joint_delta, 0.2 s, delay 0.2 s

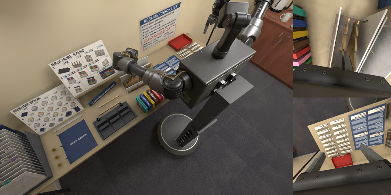R joints -31 125 24 116 -66 22 137, 424 -470 430, 0 0 -100, 0 100 0, 110. L joints 84 22 -119 76 -58 1 54, 572 230 145, 1 0 -100, 100 -4 1, 4. Torso joints 920. Base. Camera -186 563 1184, 42 -25 -87, -55 -83 -3

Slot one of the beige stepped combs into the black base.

R500500500501500500500500 L568532532576435517535496 B500500500
